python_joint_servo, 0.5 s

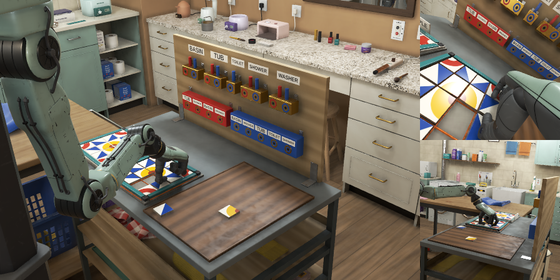R joints -9 6 92 -16 -63 32, 630 56 15, 4 6 -100, 94 -33 2, 25, tips 23 26 129, 22 87 131, 8 54 76, -13 52 67. Torso joints 767. Base. Camera -563 -786 893, 78 44 -45, 48 -88 -4
arm.servo_j([-0.156, 0.104, 1.602, -0.281, -1.093, 0.565])
arm.gripper.move(0.025)
arm.move_thumb(0.023, 0.026, 0.129)
arm.move_index(0.022, 0.087, 0.131)
arm.move_middle(0.008, 0.054, 0.076)
arm.move_ring(-0.013, 0.052, 0.067)
torso.move(0.767)
base.move(0.000, 0.000, 0.000)

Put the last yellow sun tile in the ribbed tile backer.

arm.servo_j([-0.146, 0.098, 1.639, -0.271, -1.118, 0.546])
arm.gripper.move(0.029)
arm.move_thumb(0.022, 0.023, 0.129)
arm.move_index(0.022, 0.090, 0.131)
arm.move_middle(0.008, 0.054, 0.083)
arm.move_ring(-0.013, 0.049, 0.074)
base.move(0.000, 0.000, 0.001)
